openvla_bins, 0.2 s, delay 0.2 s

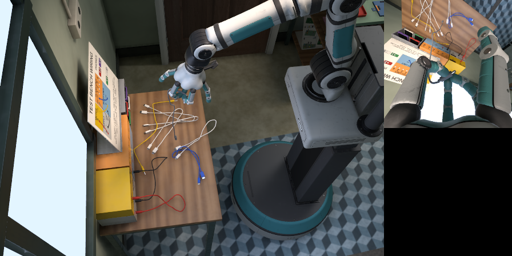R -32 -113 1300, -25 52 82, -31 76 -57, 7, tips 0 -11 132, 89 -29 145, 7 10 132, -7 10 132, -89 -29 145. Base. Camera 2360, 0 -50 -87

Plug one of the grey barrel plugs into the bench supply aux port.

127 120 107 135 109 106 0 128 128 128 128 128 128 128 128 128 128 128 128 128 128 128 128 128 128
